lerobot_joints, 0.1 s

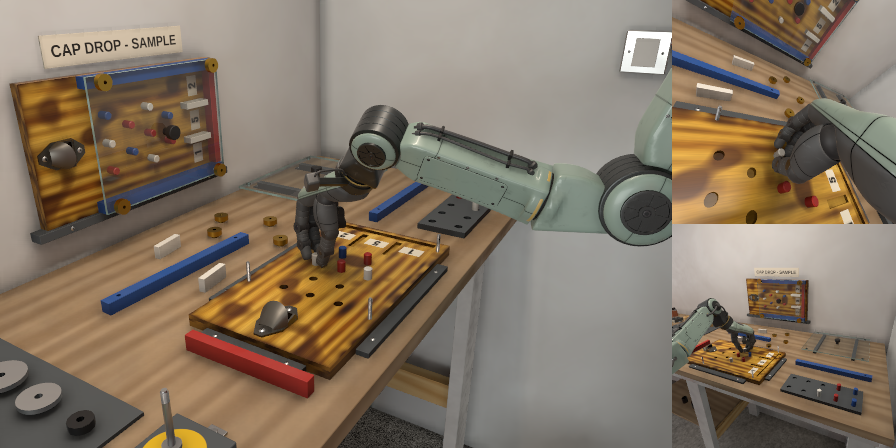R joints -57 11 95 -26 -77 47, 450 433 40, 2 5 -100, 98 18 3, 11, tips 20 41 148, 31 74 150, 8 69 149, -14 51 68. Torso joints 741. Base. Camera -375 684 455, 87 -30 -39, -32 -95 0
{"j1.pos": -57.0, "j2.pos": 11.0, "j3.pos": 95.4, "j4.pos": -26.2, "j5.pos": -77.4, "j6.pos": 46.8, "grip.pos": 10, "thumb_x.pos": 20.2, "thumb_y.pos": 40.6, "thumb_z.pos": 148.1, "index_x.pos": 31.4, "index_y.pos": 73.8, "index_z.pos": 150.3, "middle_x.pos": 7.9, "middle_y.pos": 68.6, "middle_z.pos": 149.2, "ring_x.pos": -13.7, "ring_y.pos": 51.0, "ring_z.pos": 68.0, "t1.pos": 741.2, "forward.pos": 0.0, "left.pos": 0.0, "turn_left.pos": 0.0}

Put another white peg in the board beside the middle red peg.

{"j1.pos": -56.5, "j2.pos": 11.3, "j3.pos": 99.2, "j4.pos": -25.6, "j5.pos": -80.7, "j6.pos": 44.6, "grip.pos": 21, "thumb_x.pos": 19.2, "thumb_y.pos": 34.6, "thumb_z.pos": 149.1, "index_x.pos": 30.4, "index_y.pos": 77.8, "index_z.pos": 150.3, "middle_x.pos": 7.9, "middle_y.pos": 78.5, "middle_z.pos": 149.7, "ring_x.pos": -13.8, "ring_y.pos": 50.3, "ring_z.pos": 73.2, "t1.pos": 741.3, "forward.pos": 0.1, "left.pos": 0.0, "turn_left.pos": 0.0}
